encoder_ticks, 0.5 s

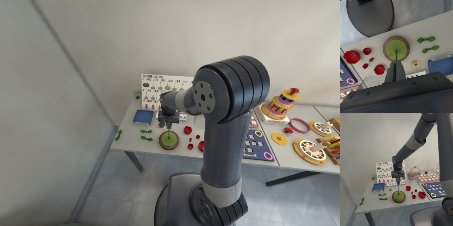R joints -31 29 100 0 51 -149, 400 205 187, 0 0 -100, 0 100 0, 5. Torso joints 538. Base. Head 6 50. Camera 17 162 779, 63 6 -77, 10 -100 0
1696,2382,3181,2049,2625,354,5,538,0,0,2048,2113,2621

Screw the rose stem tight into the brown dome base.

1697,2393,3177,2049,2623,375,0,538,0,0,2048,2113,2621
